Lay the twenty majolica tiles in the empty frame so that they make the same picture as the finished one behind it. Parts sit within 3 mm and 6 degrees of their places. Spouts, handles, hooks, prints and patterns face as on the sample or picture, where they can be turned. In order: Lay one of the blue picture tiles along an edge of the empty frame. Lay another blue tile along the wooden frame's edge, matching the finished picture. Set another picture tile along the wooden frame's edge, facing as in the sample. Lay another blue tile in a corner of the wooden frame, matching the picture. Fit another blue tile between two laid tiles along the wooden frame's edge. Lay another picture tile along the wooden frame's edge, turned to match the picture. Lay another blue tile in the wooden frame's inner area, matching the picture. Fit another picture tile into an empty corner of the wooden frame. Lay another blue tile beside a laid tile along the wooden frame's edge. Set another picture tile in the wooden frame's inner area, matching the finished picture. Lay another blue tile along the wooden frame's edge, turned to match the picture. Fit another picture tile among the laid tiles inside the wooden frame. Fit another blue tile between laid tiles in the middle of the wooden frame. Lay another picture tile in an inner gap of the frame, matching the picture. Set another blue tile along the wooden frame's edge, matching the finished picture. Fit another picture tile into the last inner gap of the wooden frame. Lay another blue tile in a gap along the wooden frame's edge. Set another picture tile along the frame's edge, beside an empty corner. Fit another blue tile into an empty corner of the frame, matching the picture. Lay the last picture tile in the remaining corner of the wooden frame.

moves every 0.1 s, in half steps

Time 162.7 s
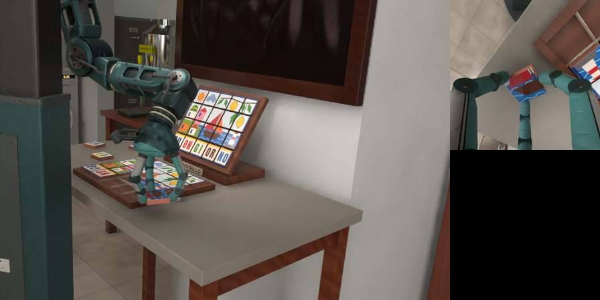C514 R464586487501600499562500579055t500463652i528516652m467519652e415518528

R481484537497558486500
R481484537498556478500
R479486535498554470500
R481488533499554466500
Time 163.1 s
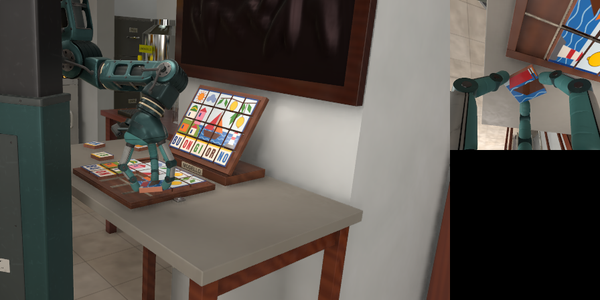C514 R461583494517598493588488546055t500463652i528516652m467519652e406520533

R481490535501554466500
R481492535506552468500
R481492535510554469500
R481494537514554473500
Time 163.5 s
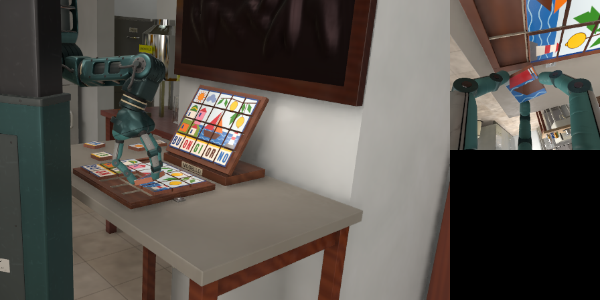C514 R457581502536592485593464506055t500463652i528516652m467519652e393521539

R481498539518554477500
R483500537523556482500
R483500537525558486500i492495497m513491495
R481502539527556490500
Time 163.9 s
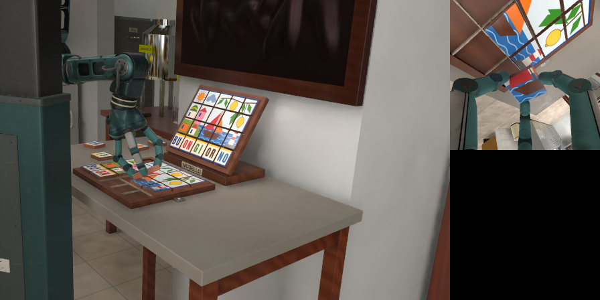C514 R454580510542589482580454462055t500463652i528516652m468519652e384521543

R481504539531556494500
R483504537532556500500m513491496
R485506535532554504500m513491496
R485508533531552508500m512491496
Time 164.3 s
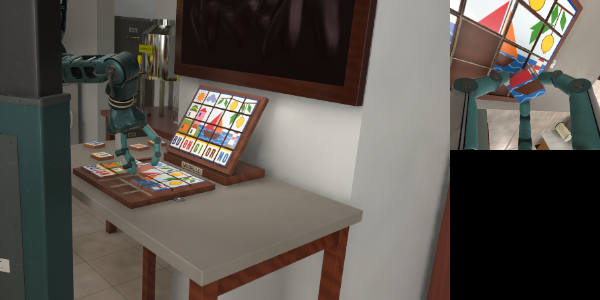C514 R450581519536592486555467423055t500463652i528516652m468519652e381520546

R485510533531554512500
R485512535531554516500m512491496
R485512533531554516500m512491496
R483510533527556514500m512491496
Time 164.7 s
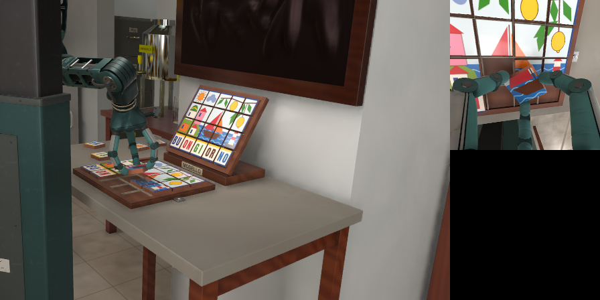C514 R446584527521598496520492402055t500463652i528516652m468519652e381520546

R483510535523556510500m512491496
R483508533518552505500m512491496
R486504527512544501500m512491496
R488502521508534499500m512491496
